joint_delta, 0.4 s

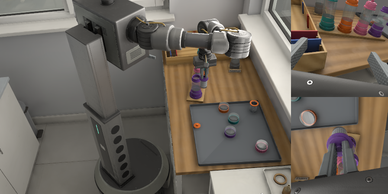R joints 92 64 -105 140 -81 -10 109, 331 -370 248, 0 0 -100, -83 56 0, 11. L joints 4 31 -26 90 -42 17 16, 447 123 113, 38 -91 -17, -92 -39 0, 110. Torso joints 911. Base. Camera -691 -1180 1305, 45 59 -68, 74 -67 -9

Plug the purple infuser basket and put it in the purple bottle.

R588307381447603516566489 L500500500502500498501500 B500500500
